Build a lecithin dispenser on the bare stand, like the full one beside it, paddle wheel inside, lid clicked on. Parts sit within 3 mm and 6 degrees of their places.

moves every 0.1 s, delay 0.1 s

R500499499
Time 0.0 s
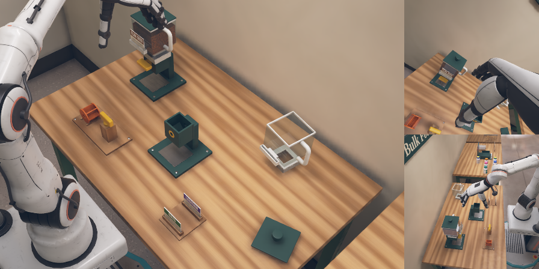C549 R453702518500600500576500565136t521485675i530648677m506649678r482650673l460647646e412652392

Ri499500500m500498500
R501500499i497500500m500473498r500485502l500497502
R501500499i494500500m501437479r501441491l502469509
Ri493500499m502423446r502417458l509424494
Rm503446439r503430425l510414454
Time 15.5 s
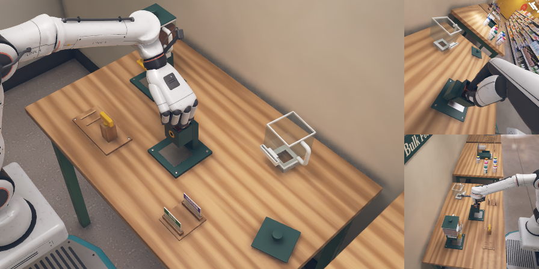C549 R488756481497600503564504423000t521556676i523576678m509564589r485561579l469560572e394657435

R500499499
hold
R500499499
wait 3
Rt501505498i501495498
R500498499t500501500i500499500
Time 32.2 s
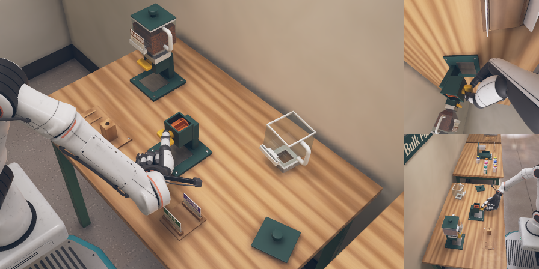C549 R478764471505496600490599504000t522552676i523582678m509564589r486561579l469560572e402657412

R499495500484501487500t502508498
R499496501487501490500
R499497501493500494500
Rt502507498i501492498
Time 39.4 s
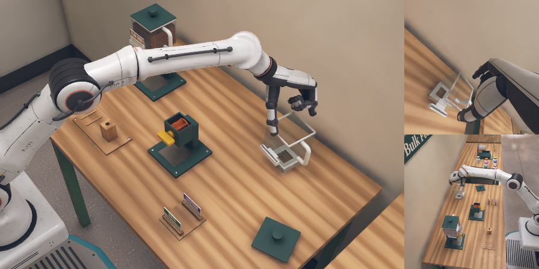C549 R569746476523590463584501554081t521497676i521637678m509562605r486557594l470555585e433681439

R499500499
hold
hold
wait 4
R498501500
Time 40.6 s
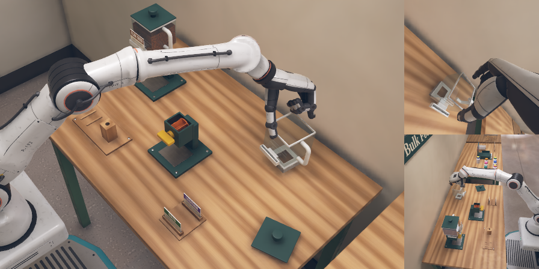C549 R569749475523590464584500554081t521497676i521637678m509562605r486557594l470555585e433681439

R498514498
R499513499
R499510499
R499506500
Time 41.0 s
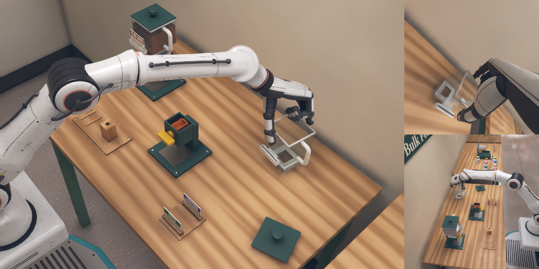C549 R568755475524590464584500554081t521497676i521637678m509562605r486557594l470555585e432681438

R499502500
hold
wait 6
Rt500506500i500496500
hold
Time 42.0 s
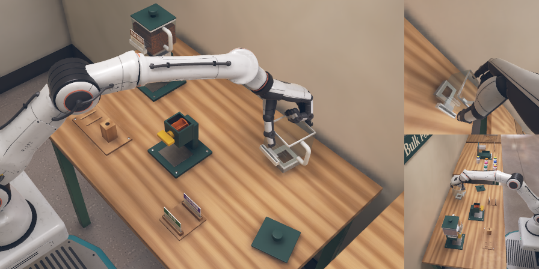C549 R568757475524590464584500554081t521497676i521637678m509562605r486557594l470555585e433681438

Rt500506500
Rt500505500i500497500
Rt500505500i500497500
Rt500505500i500497500
Rt500505500i500497500
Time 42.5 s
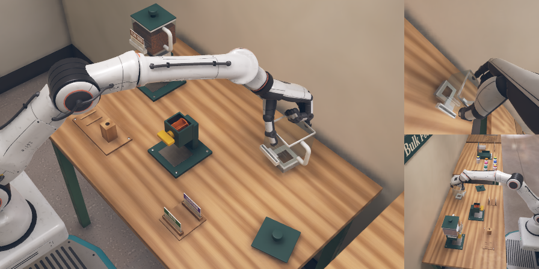C549 R568757475524590464584500554069t521506676i521631678m509562605r486557594l470555585e433681438

Rt500505500i500497500
Rt500499500i500497500
Rt500499500i500501500
Rt500508500i500495500m500500499r500500499l500500499
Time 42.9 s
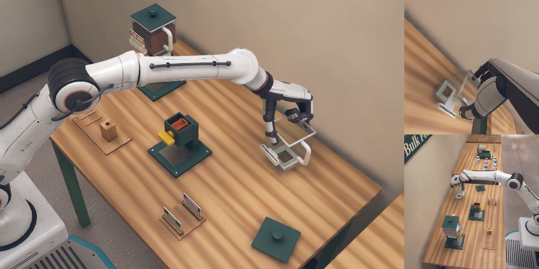C549 R568757475524590464584500554066t521508676i521627678m509562605r486557594l470555585e433681438

Rt501517500i501487501m500499495r500500496l501500496
Rt501523499i501480500
Rm500500495r500500496l501501496
Rt501521499i501479500m500500495r500500496l501501496
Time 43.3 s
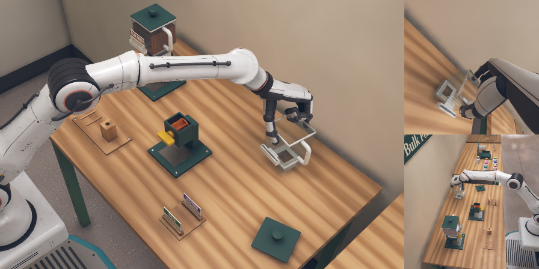C549 R568757475524590464584500554061t522511677i521627678m509561600r486557590l470556581e433681438

Rr500500496
Rm500500496r500501496l500501497
Rm500500496r500501496l500501497
hold
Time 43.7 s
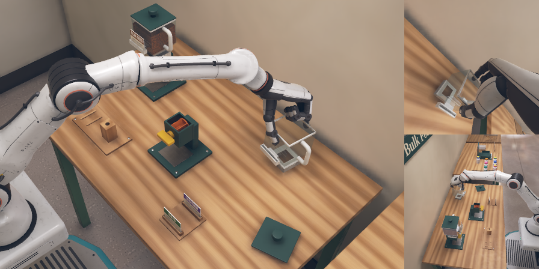C549 R568757475524590464584500554062t522511677i521626678m509562595r486557585l470557577e433681438

R499497500m500501496r499501496l500501497
R499495500
R497489500
R494481500t500521499m500501498r500502498l500501498
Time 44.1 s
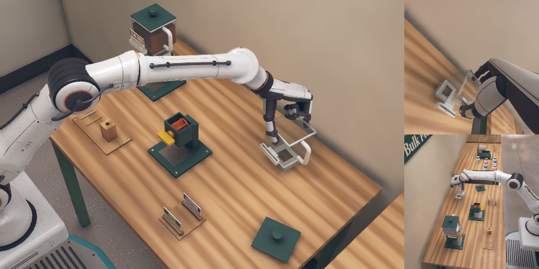C549 R568756475524590464584500554062t522511677i521626678m509563590r486558581l469558574e433681438

R485474501500499500500
R473469503500498500500
R461467505500498500500r499502499
R454466506500498500500
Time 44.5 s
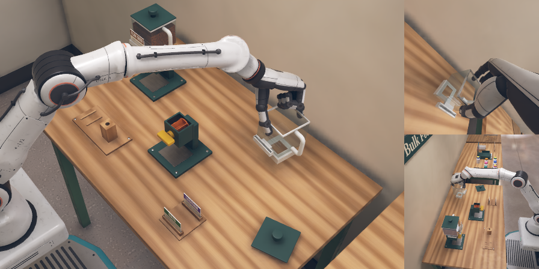C549 R560745476525590465583499556063t522511677i521626678m509564589r486560579l469559572e426674437

R450467506500498501500
R449467506500497501500
R450468505499497502500
R450467505499498502500
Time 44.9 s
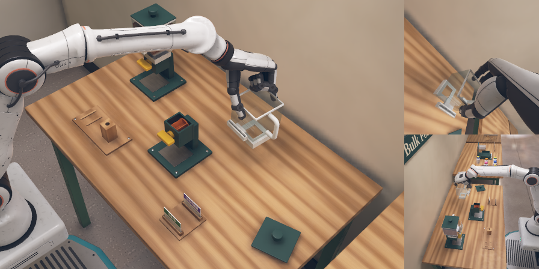C549 R540732479527590466580498559063t522511677i521626678m509564589r485561579l469559572e408661432

R448468505500498502500
R448471504500498501500
R446474502499498501500
R445478501499497502500
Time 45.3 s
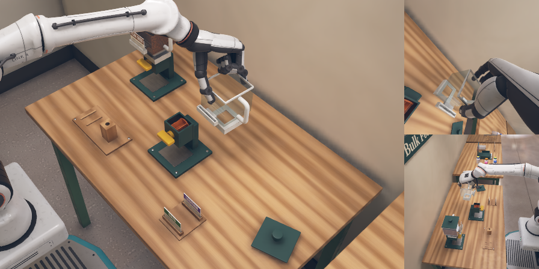C549 R518719481529590467578498562063t522511677i521626678m509564589r485561579l469559572e390654425

R443483500500497502500
R444489498500498501500
R451498498499498502500
R463508498
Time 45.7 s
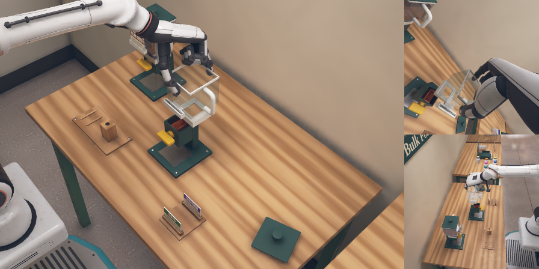C549 R494713481531590468575498566063t522511677i521626678m509564589r485561579l469559572e373651415

R479513499
R492513499500500501500
R498509500
R500505500
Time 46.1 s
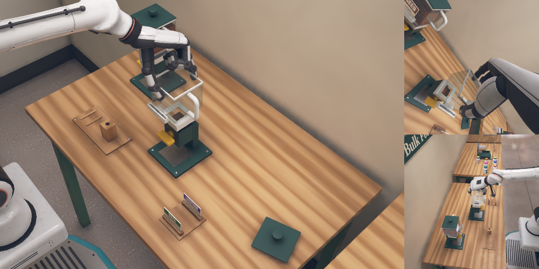C549 R487718481530590468575499566063t522511677i521626678m509564589r485561579l469559572e367651410

R500501500500500501500
R500499499
hold
hold
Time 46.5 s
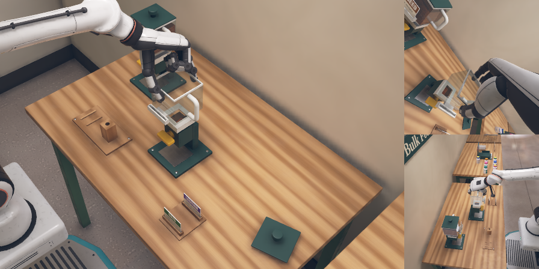C549 R487719481529590468575499566063t522511677i521626678m509564589r485561579l469559572e367651410

hold
hold
R500499499
R500500499
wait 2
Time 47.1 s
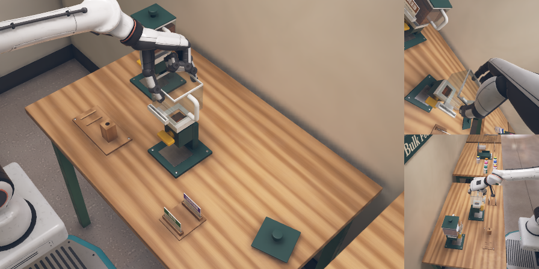C549 R487719481529590468575499566063t522511677i521626678m509564589r485561579l469559572e367651410

hold
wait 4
R501500500
R501502500499499499500
R501503501
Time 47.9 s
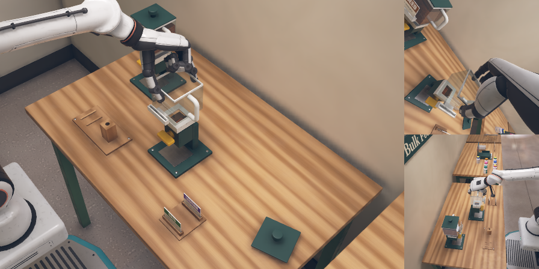C549 R487719481529590468575499566063t522511677i521626678m509564589r485561579l469559572e367651410

R500504501
R500504500
R500504499
R500504499
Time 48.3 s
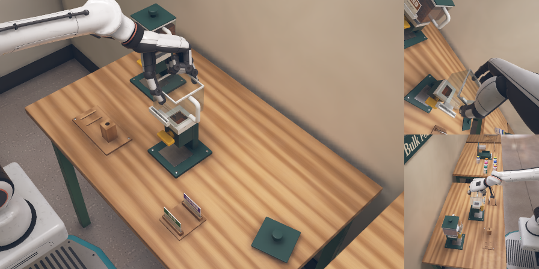C549 R488722481530590468574499567063t522511677i521626678m509564589r485561579l469559572e368651411

R500504499
R500504499
R499504499
R499504499
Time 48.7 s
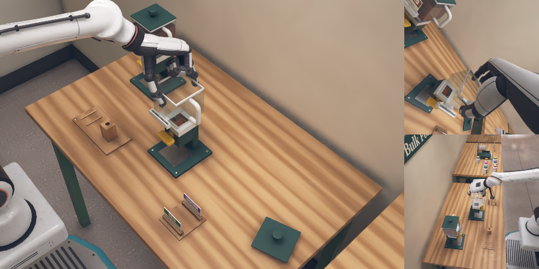C549 R488724481530590468574499567063t522511677i521626678m509564589r485561579l469559572e368651411

R499503499
R500502500
R500502500
hold
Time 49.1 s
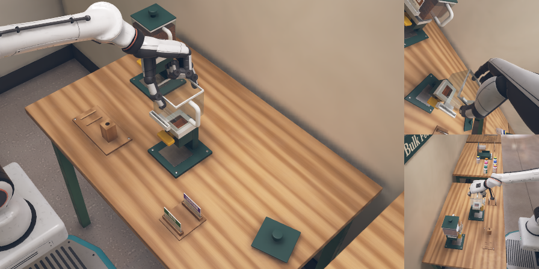C549 R488725481530590468574499567062t521511677i521626678m509564589r485561579l469559572e368651411

hold
R500499499
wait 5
R500500499t501510500i501490501
R500501499t499500500i500499500
Rt500499500i500501500
Rt500498500i500501500
Rt500498500i500502500
Rt500498500i500502500
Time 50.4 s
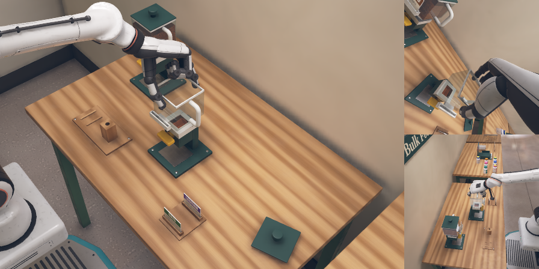C549 R488726481530590468574499567066t521509677i521629678m509564589r485561579l469559572e368651411

Rt500489500i500509500m500499506r500498505l501498505
Rt500488500m500499508l500498504
Ri500505500m500499508r500498510l501497508
Ri500499500m500500509r500498507l501499504
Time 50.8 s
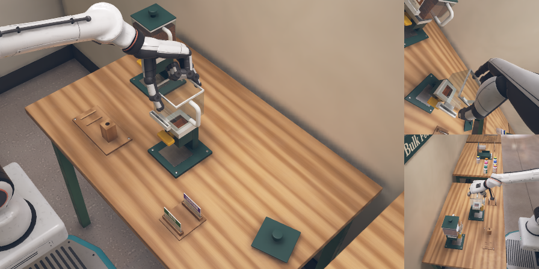C549 R488726481530590468574499567079t521500677i521637678m509562594r486559583l469558575e368651411

R499498500t501499500m500500508r500500505
R499496500t501500500m500500506r500500503l501500502
R500490499r500500503
R500482499r500500503l500500502
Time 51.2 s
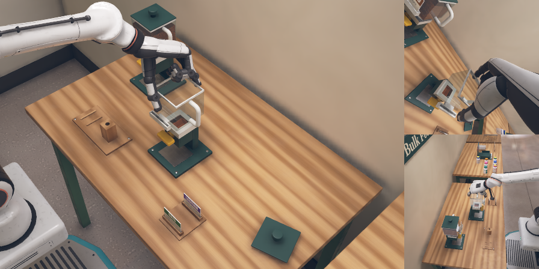C549 R487725481530590468574499567082t521496677i521636678m509562604r486558590l469556580e368651411

R501476496501503500500m500500501r500499502l500500503
R503474490504508500500
R507481478508515500500
R511491465513524500500
